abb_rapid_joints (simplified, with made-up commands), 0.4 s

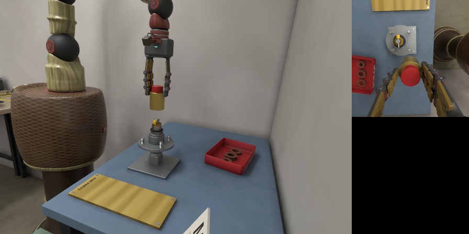R joints 26 5 24 105 1 47 -95, 472 -212 265, -1 1 -100, -93 37 1, 54. Torso joints 289. Base. Camera 522 -939 378, 3 96 -28, 100 -2 6
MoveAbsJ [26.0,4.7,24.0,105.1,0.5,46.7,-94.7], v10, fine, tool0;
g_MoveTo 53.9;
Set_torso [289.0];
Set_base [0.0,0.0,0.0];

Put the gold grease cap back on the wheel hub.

MoveAbsJ [32.7,9.7,23.0,99.1,0.0,48.4,-101.0], v200, fine, tool0;
g_MoveTo 44.7;
Set_base [0.1,0.1,0.0];
